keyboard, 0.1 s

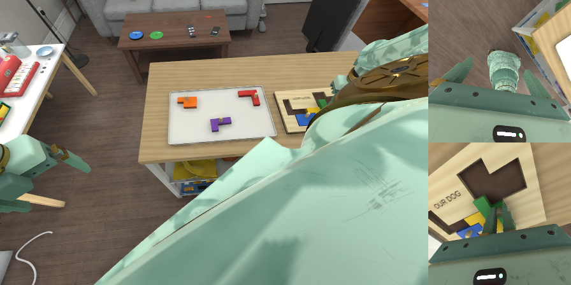R 480 541 461, 0 100 1, 99 0 -15, 13. L -324 352 88, 0 100 0, 75 0 66, 110. Head -41 62. Camera 589, 0 88 47, 100 0 0

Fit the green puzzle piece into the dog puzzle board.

R> f3 x13
